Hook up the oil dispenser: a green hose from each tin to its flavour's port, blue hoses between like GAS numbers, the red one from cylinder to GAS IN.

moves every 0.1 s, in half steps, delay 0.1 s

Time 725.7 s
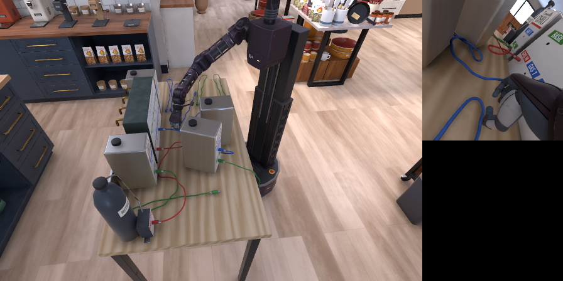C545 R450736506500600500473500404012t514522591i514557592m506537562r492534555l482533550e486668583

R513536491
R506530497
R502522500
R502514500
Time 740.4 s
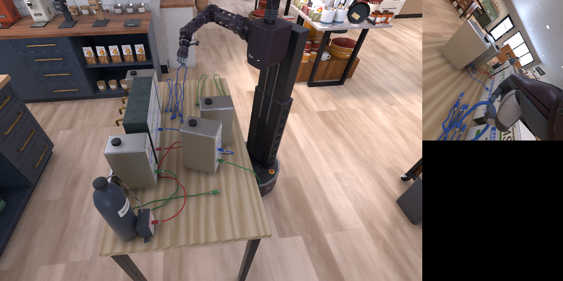C545 R457672576480596483503483401000t514527591i516541592m506538553r492536547l482535543e501620657

R500560555507506497500
R498560553507508497500
R500562553507508497500
R500562553507508497500
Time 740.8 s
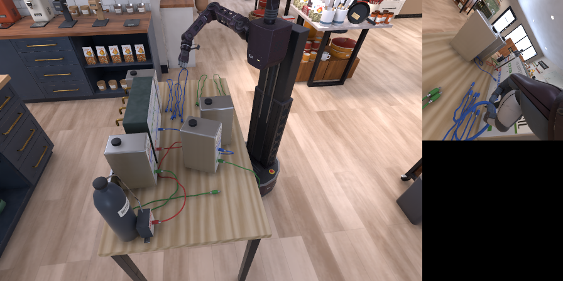C545 R457684588481598488498488401000t514527591i516541592m506538553r492536547l482535543e505618659

R500564553509508496500
R500562551511508496500
R500564551511510496500
R499564549513512495500
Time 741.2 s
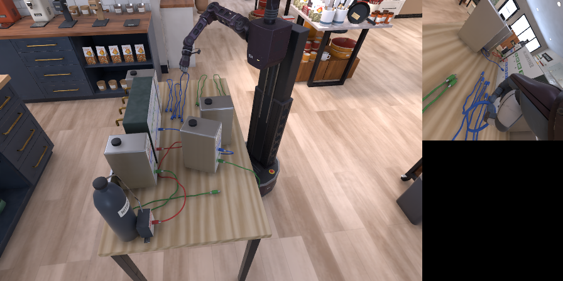C545 R456697599484599495492494401000t514527591i516541592m506538553r492536547l482535543e505618660

R499564549513512495500
R501564549511512496500
R501564549511512494500
R499564547513512495500
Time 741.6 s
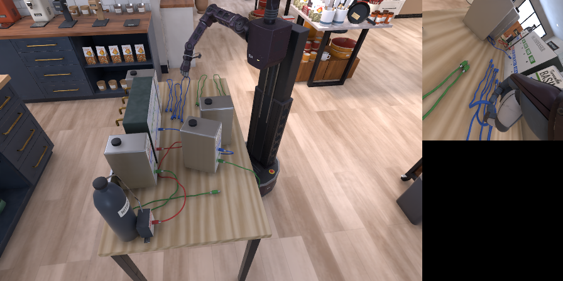C545 R457711610487599504483502401000t514527591i516541592m506538553r492536547l482535543e504621659

R500562543513510495500
R500556541511510496500
R499552537509508496500
R500548533509508496500
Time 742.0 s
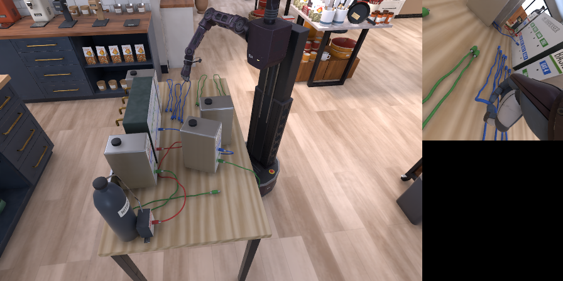C545 R456723620492599513476511403000t514527591i516541592m506538553r492536547l482535543e501626657

R500546531509508496500
R500544531509508496500
R501538526510506498500
R500534522508506498500
